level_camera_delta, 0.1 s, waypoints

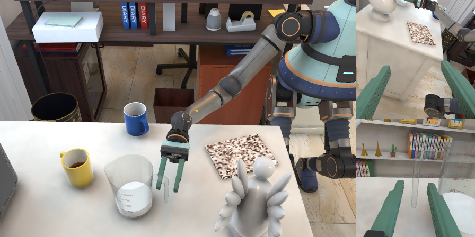R -27 732 544, -17 16 -97, -98 -1 17, 37. L 692 597 664, -91 41 6, -13 -43 90, 80. Camera 813, 0 66 75, 100 0 0

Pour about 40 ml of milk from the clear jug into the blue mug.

R499503491498500501500 L500499500
